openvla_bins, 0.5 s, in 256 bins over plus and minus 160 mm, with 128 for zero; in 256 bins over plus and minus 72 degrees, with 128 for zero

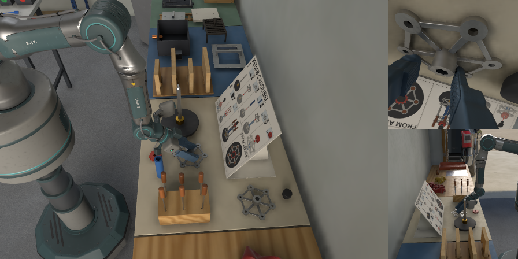R -8 74 1151, 69 34 63, -22 -73 64, 46. Base. Camera 944, 1 -66 -75

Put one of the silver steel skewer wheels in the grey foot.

128 128 128 128 128 128 0 128 128 128
